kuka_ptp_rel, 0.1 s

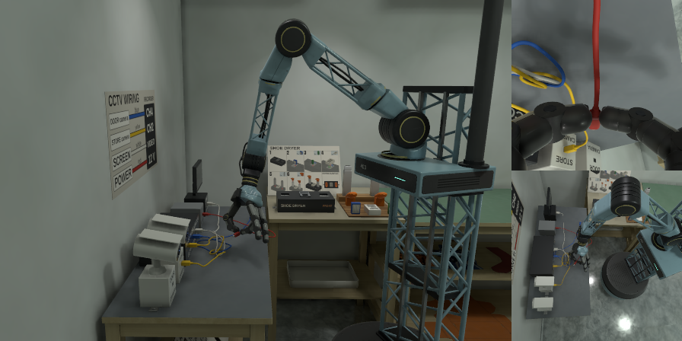R joints 12 49 -16 121 -90 -39 -55, 625 -135 88, 31 36 -88, -62 78 9, 6, tips 0 -17 157, 30 95 176, 0 12 160, -30 100 175. Torso joints 608. Camera 1002 1164 611, -31 -93 -21, -95 32 1

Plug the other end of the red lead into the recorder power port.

PTP_REL {A1 1.22, A2 -0.21, A3 -0.45, A4 0.03, A5 2.81, A6 0.45, A7 1.28}
GRIP(0.0)
SET_thumb({thumb_x 0.0, thumb_y 2.0, thumb_z 0.0})
SET_middle({middle_x 0.0, middle_y -2.0, middle_z -1.0})
